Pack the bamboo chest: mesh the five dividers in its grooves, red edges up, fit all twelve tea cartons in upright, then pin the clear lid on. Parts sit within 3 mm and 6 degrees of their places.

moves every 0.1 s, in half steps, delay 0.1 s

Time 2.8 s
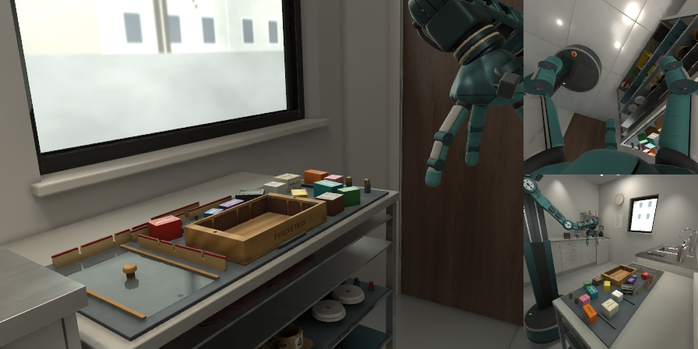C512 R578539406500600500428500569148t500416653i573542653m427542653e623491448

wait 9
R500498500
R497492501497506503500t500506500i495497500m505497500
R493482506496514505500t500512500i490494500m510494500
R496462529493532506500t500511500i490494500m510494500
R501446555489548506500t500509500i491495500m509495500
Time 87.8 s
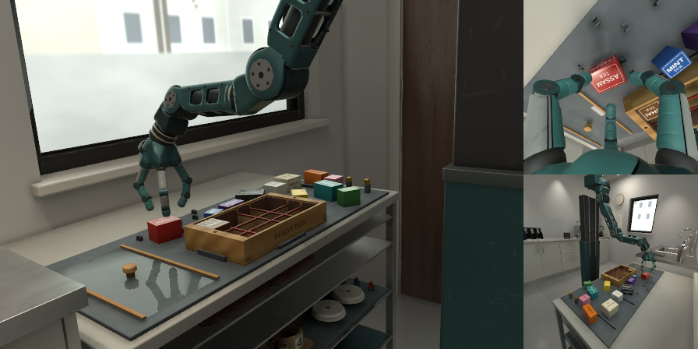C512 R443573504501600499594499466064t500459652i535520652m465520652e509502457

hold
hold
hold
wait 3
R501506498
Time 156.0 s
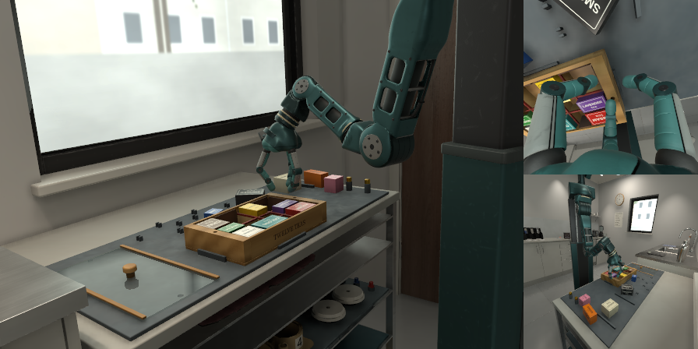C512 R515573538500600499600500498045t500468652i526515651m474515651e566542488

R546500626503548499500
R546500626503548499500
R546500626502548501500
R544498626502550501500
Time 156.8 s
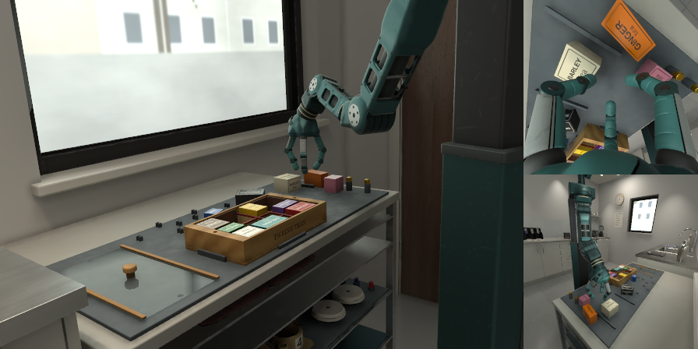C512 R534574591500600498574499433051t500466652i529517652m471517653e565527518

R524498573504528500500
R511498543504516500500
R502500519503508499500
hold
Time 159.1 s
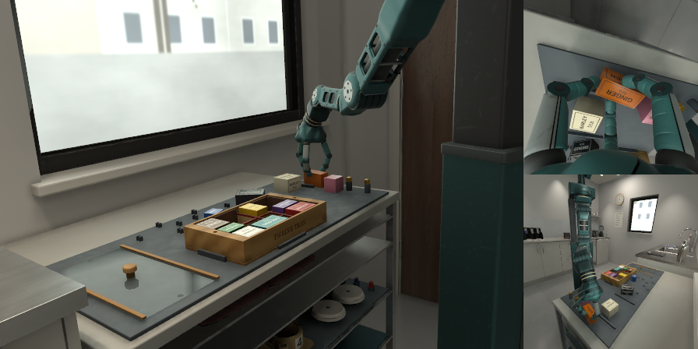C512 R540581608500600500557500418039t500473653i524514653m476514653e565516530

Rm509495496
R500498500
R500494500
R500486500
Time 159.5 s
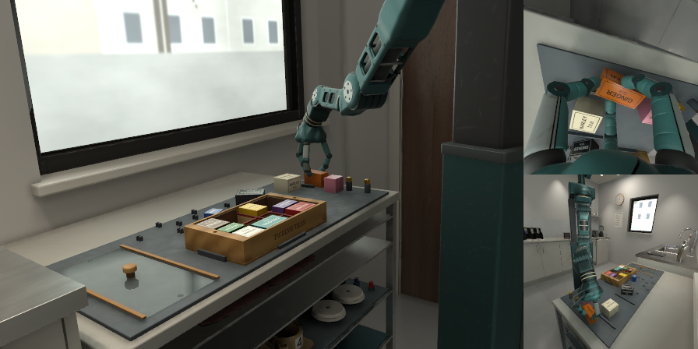C512 R540581608500600500557500418036t500474652i523514652m477513652e565516530

R499466497
R497446492500496500500
R489434475500488500500
R480436451500480500500t500506498i490495496m510494496
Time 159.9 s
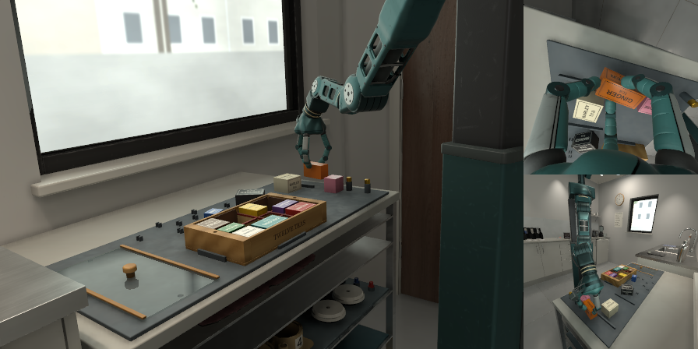C512 R540573607500600500559500419036t500474652i523513652m477513652e565517529

R465452422500468500500t500508497i489494495m512493495
R454472398498456499500t500509497i488493495m513493495
R449488385498450499500
R447498379497448501500
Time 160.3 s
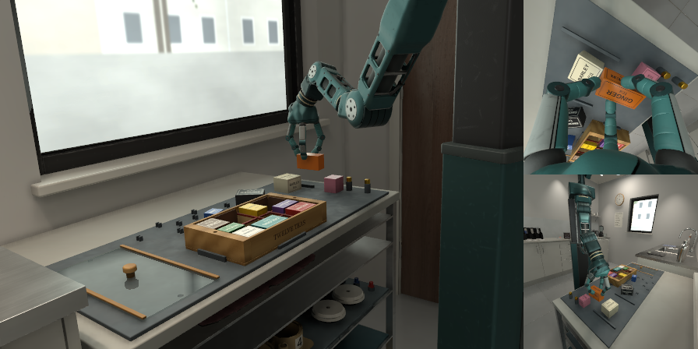C512 R532564589500600501577501437035t500475652i523513652m477513652e564526519

R446502378497446501500i488493495
R446502378498446499500
R447500379498446499500
R446500377498446499500
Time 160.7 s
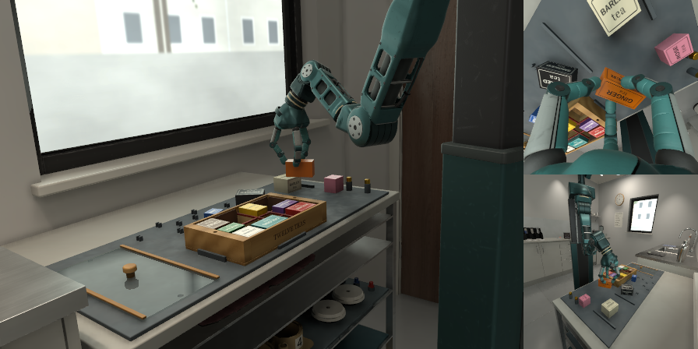C512 R521564564500600502595501470035t500475652i523513652m477513652e563534505

R446502377497446501500
R446502378496448500500
R446502378496446498500
R446500378498446499500
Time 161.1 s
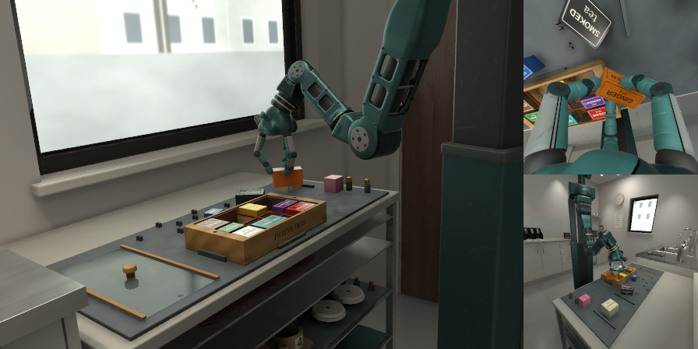C512 R510564538500600501600500508035t500475652i523513652m477513652e561539494

R446500378497446501500
R446500377497448501500
R446502377497448501500
R448502384497450501500
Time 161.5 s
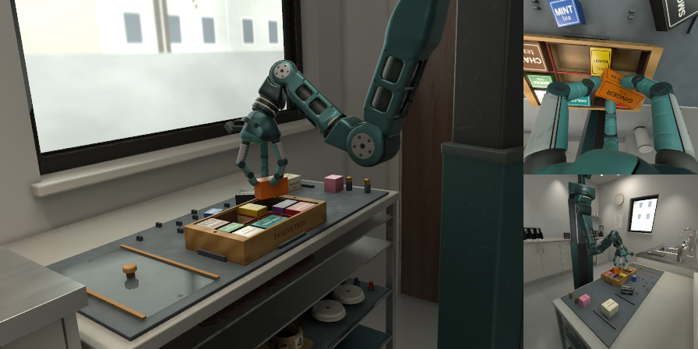C512 R499564513500600501589500545035t500475652i523513652m477513652e559541485

R454504398497456501500
R465508418498464499500
R476514447498476499500
R487516474499488502500
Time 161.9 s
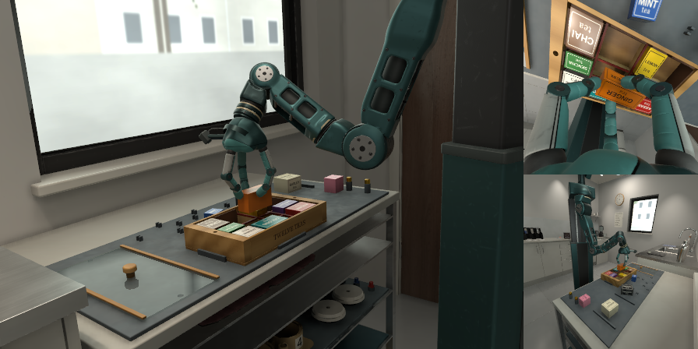C512 R491565493501600501572499570035t500475652i523513652m477513652e555541480

R495512491t500506497i490495496m511494495
Rt500505498i492496497m509495496
Ri492496497
Ri492496497
Ri492497497
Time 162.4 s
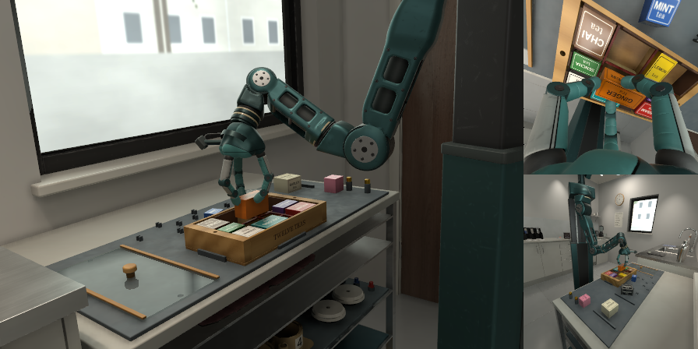C512 R490567491499600500570500572036t500474652i523513652m477513652e555541479

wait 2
R501500498498498499500i492496497
R502504496
R501512498501498498500
R501518498i491497497
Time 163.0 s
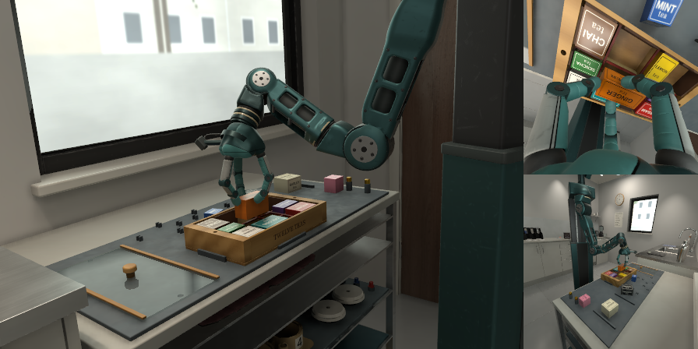C512 R490567491500600500569500572036t500474652i523513652m477513652e555541479

R500520500i491497497
R500520500i491497497
R500514500i491497497
R500510500i491497497
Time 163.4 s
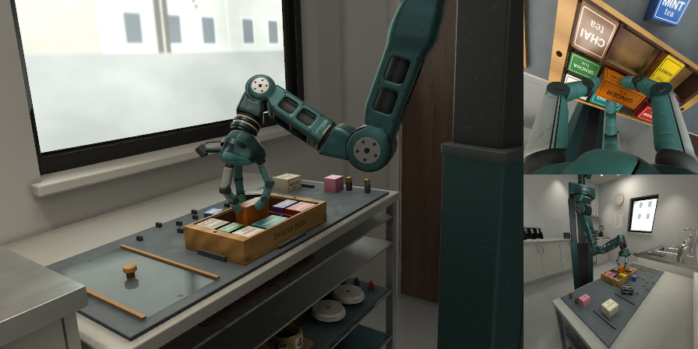C512 R490571490501600500569499573036t500474652i523513652m477513652e556541478

R500506500i491497497
R500506500i491497497
R500506500i491497497
R500506500i491497497
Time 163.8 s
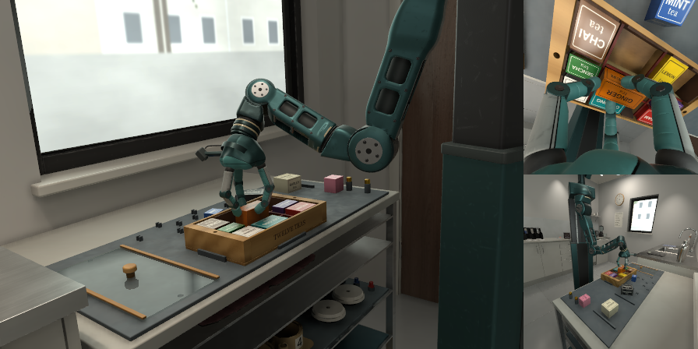C512 R490573490501600500569499573036t500474652i523513652m477513652e557542477

Ri491497497
Ri491497497
Ri491497497
Ri491497497
Ri491497497
R500506500i491497497
R500510500t500504499i493498498m507496498
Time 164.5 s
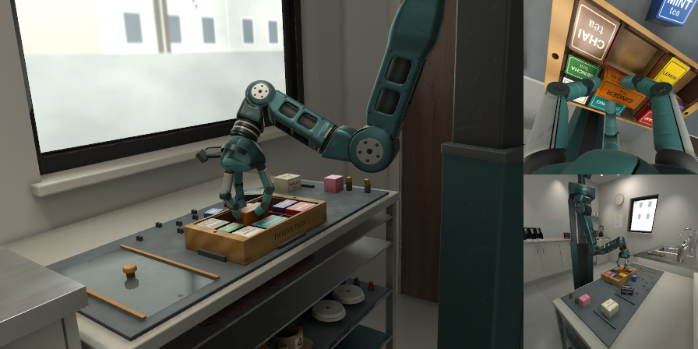C512 R490574490500600500569499573036t500474652i523513652m477513652e557542477

R502512501t500501499i498499499m502499499
R502512501t500499500i501500500m499500500
R500508500t500499500i501501500m499501500
Rt500498500i501501500m499501500
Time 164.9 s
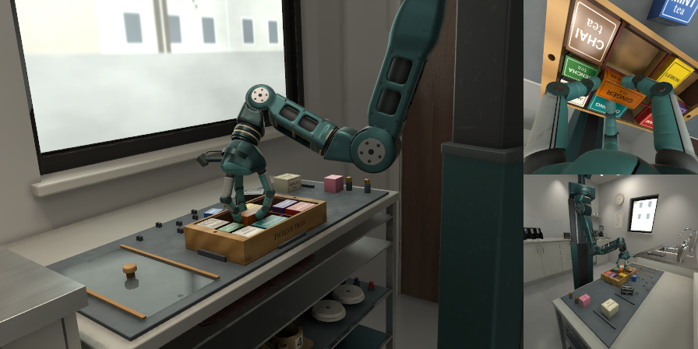C512 R490576491501600500569499573038t500474651i524514652m476514652e558542477

Rt500497500i502501500m498501500
Rt500498500
Rt500498500m498501500
Rt500497501i502501500m497502500
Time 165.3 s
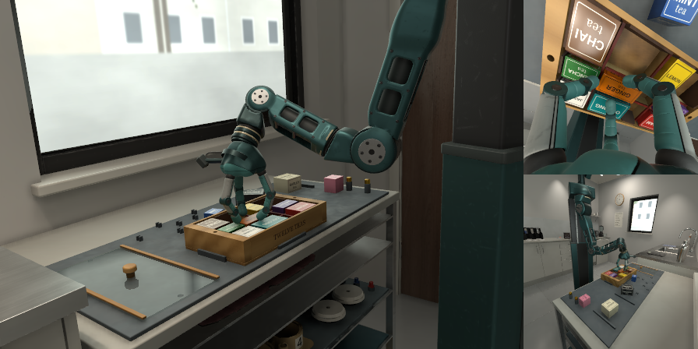C512 R490577490501600500569499573043t500471652i526515652m474515652e558542477

R500492500t500491501i507504500m493504500
R501484503500496500500t500486500i512507500m489507500
R500472509500488500500t500485500i513508500m488507500
R499466517499476502500m491505500
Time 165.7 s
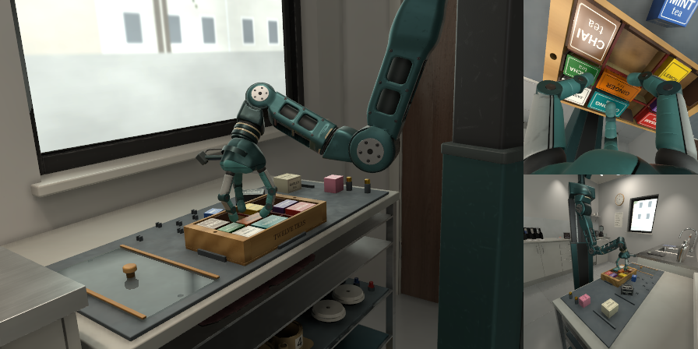C512 R490574491500600500567500574063t500460652i534520652m466520653e557542477

R488472532499462506500
R473486545502452510500
R451492555507450519500
R434494562510452526500
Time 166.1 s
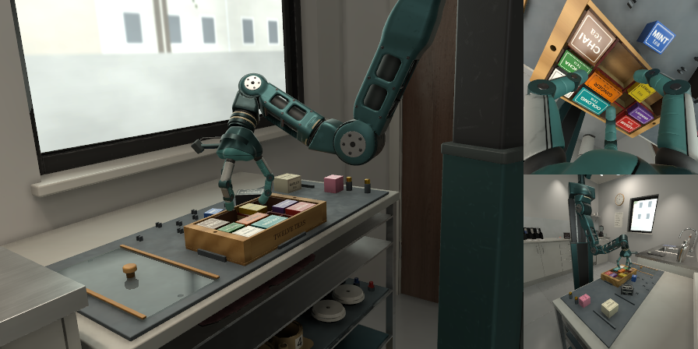C512 R486569498494600501543502590078t500453652i541524652m459523653e551539483

R426496570518454528500
R428498575525452527500
R436500583535448525500
R444504589544442520500
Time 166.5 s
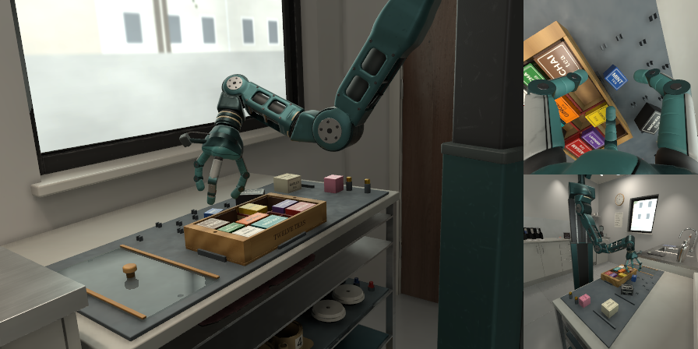C512 R470569514473596509509493599078t500453652i541524652m459524653e541533491

R455506594552432511500
R467506592557426504500
R481504575551432499500
R495502555541444492500
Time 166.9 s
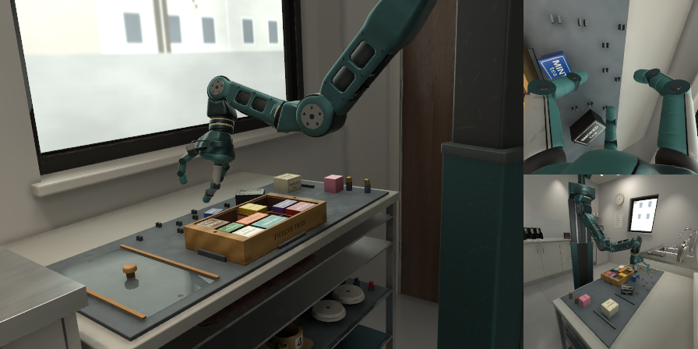C512 R461570534457587525464458583078t500453652i541524652m459524653e534525497

R502502543534450487500
R507502538531450485500
R511502534526450481500
R515502529523452480500
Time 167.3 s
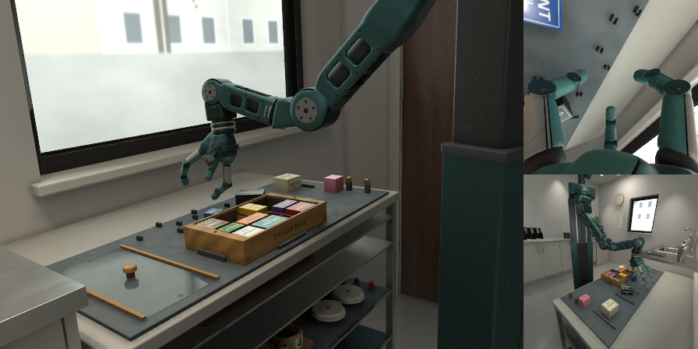C512 R462570543454584529433446551078t500453652i541524652m459524653e531522499

R519502526520452476500
R526502525519450473500
R538500524517440464500
R552500521513428453500
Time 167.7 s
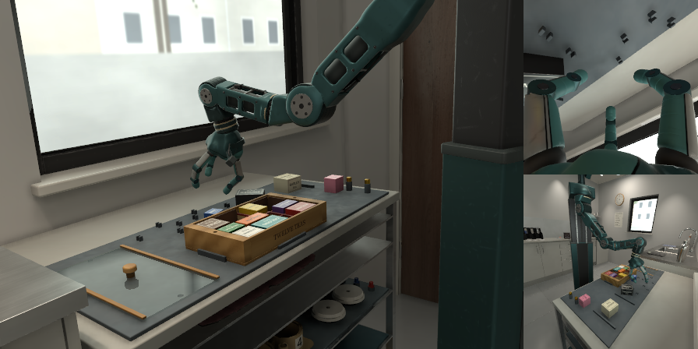C512 R467571549460588525411456514078t500453652i541524652m459524653e529520500

R560498514505428450500
R562496509499434453500
R563496502492442459500
R561496497488448464500
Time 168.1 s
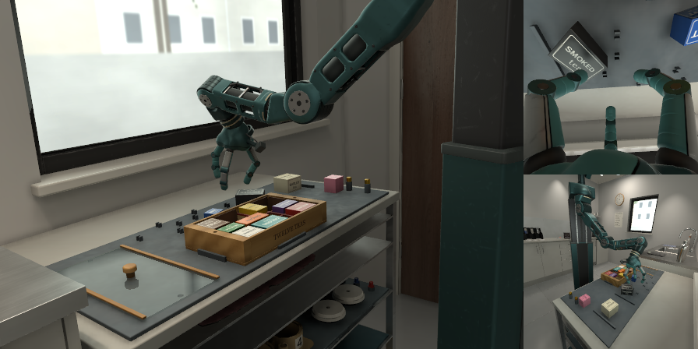C512 R480571551483598512407488465078t500453652i541524652m459524653e528519501

R550496501486448472500
R535498509488446479500
R520504520492448488500
R508508526497454497500
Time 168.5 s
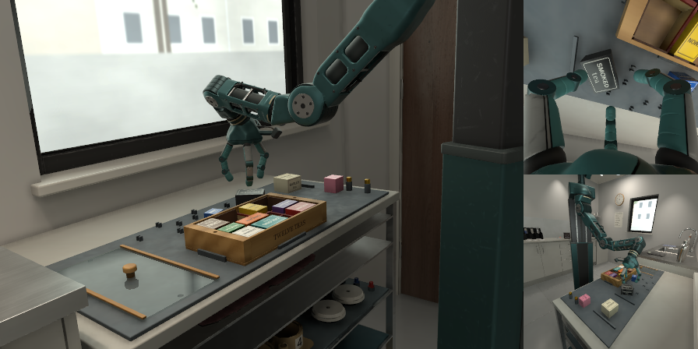C512 R490570552500600500426500433078t500453652i541524652m459524653e530520502

R502514521500470500500
R499516511502484501500
hold
hold
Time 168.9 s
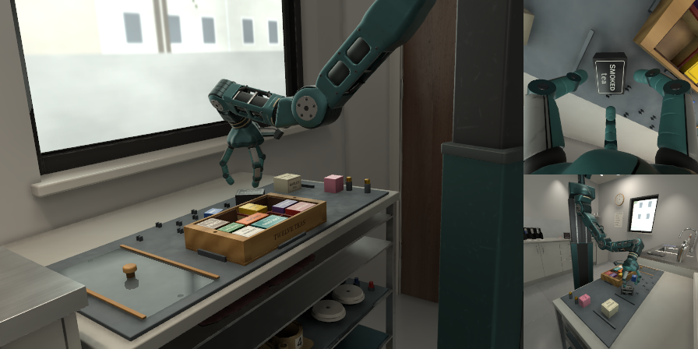C512 R490573556500600499441500419078t500453652i541524652m459524653e532522502

hold
hold
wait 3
R500508500
R500516500
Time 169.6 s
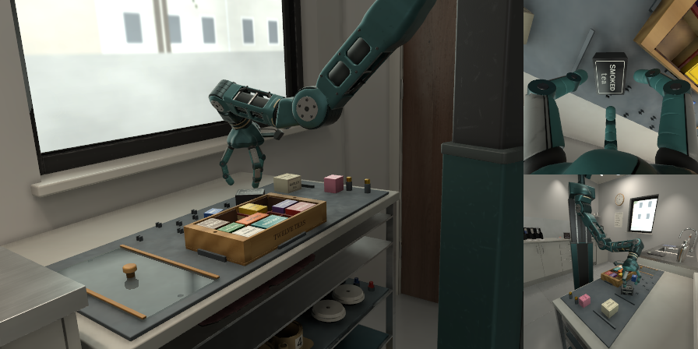C512 R490573556500600500441500420078t500453652i541524652m459524653e532522502

R500528500
R499536502
R500532500
R500520500t500503500i498499500m502499500
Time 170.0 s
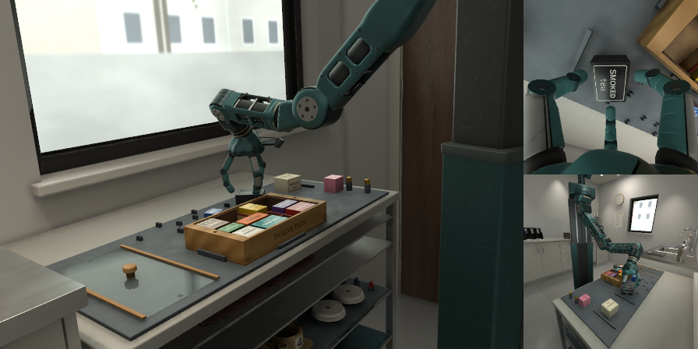C512 R490579556500600500441500420078t500453652i541524652m459524653e532522502

R500510500t500505500i496498500m504497500
R500504500t500505500
R500502500t500505500i496498500m504497500
Rt500504500i496498500m504498500
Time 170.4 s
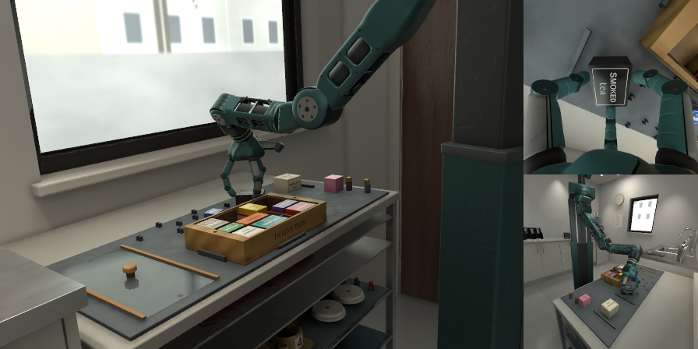C512 R490582556500600500441500420069t500458652i538522652m463521653e532522502

Rt500501500i499499500m502499500
Rt500505499i494496499m507496498
Rt500509498i489493498m512493497
Rt500511497i486492496m514492496
hold
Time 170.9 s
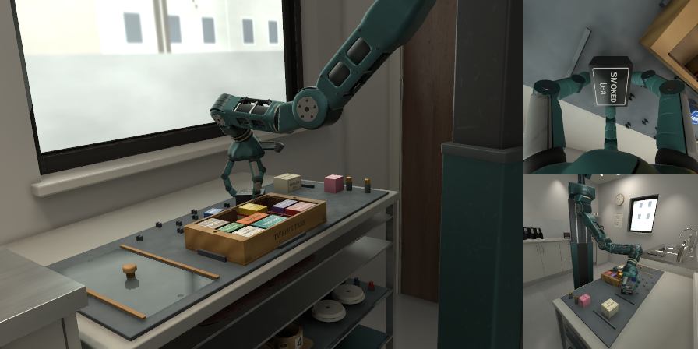C512 R490582556500600500441500420063t500460652i535520652m466520652e532522502

R502494501
R500486500500498500500t500510498i488493497
R501466498
R499448493500496500500
R496436476500488500500
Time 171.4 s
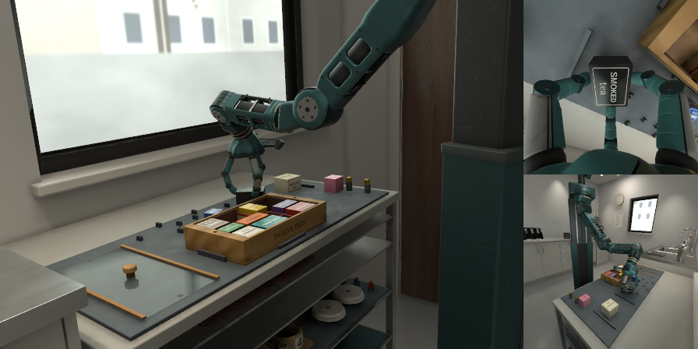C512 R490578556500600500441500419063t500460652i535520652m466519652e533522502

R493436453500476500500
R489450423500460500500
R487470398500448500500
R484488381500440500500
